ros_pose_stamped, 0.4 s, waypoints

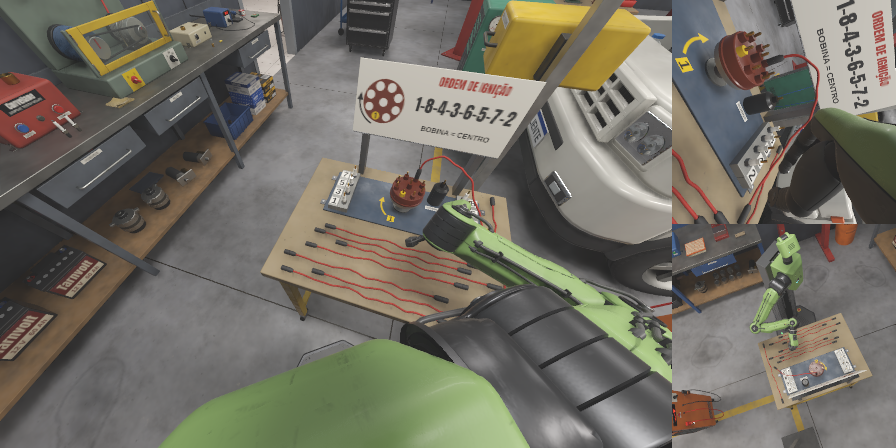R 320 -429 195, -23 -54 -81, 88 -47 7, 10, tips 15 29 124, 15 64 125, 7 44 74, -10 41 66. Base. Head -18 56. Camera 119 -22 698, 53 -17 -83, -31 -95 0
pose: {position: {x: 0.3197, y: -0.4294, z: 0.1948}, orientation: {x: 0.822, y: 0.478, z: -0.249, w: 0.186}}
gripper: {position: 0.0098}
thumb: {thumb_x: 0.0153, thumb_y: 0.0291, thumb_z: 0.1242}
index: {index_x: 0.0152, index_y: 0.0639, index_z: 0.1254}
middle: {middle_x: 0.0066, middle_y: 0.0438, middle_z: 0.0741}
ring: {ring_x: -0.0101, ring_y: 0.0405, ring_z: 0.0662}
base: {forward: 0.0000, left: 0.0000, turn_left: 0.000}
head: {pan: -0.315, tilt: 0.977}

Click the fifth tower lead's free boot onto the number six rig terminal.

pose: {position: {x: 0.3179, y: -0.4309, z: 0.1946}, orientation: {x: 0.822, y: 0.478, z: -0.248, w: 0.186}}
gripper: {position: 0.0099}
thumb: {thumb_x: 0.0153, thumb_y: 0.0290, thumb_z: 0.1242}
index: {index_x: 0.0147, index_y: 0.0638, index_z: 0.1257}
middle: {middle_x: 0.0066, middle_y: 0.0437, middle_z: 0.0746}
ring: {ring_x: -0.0101, ring_y: 0.0406, ring_z: 0.0667}
base: {forward: 0.0001, left: 0.0000, turn_left: -0.175}
